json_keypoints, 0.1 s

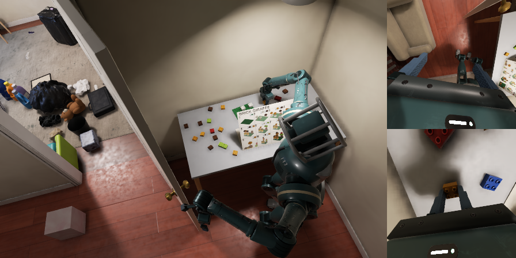R 212 -674 36, 0 -1 -100, -60 80 0, 30. L 432 367 491, 0 0 -100, 0 -100 0, 110. Base. Camera 271 639 1625, 23 -52 -82, -97 -21 -14
{"right": {"points": [212.1, -673.1, 156.1, 226.9, -693.9, 36.2, 196.6, -653.8, 36.0]}, "left": {"points": [431.6, 366.5, 611.0, 431.5, 301.6, 491.0, 431.5, 431.6, 491.1]}, "base": [0.0, 0.0, 0.000]}

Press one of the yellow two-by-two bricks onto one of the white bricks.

{"right": {"points": [237.4, -665.0, 191.1, 242.8, -674.0, 71.1, 231.3, -657.7, 71.0]}, "left": {"points": [431.3, 367.2, 611.1, 431.4, 302.2, 491.1, 431.3, 432.2, 491.1]}, "base": [-0.1, 0.1, 0.000]}
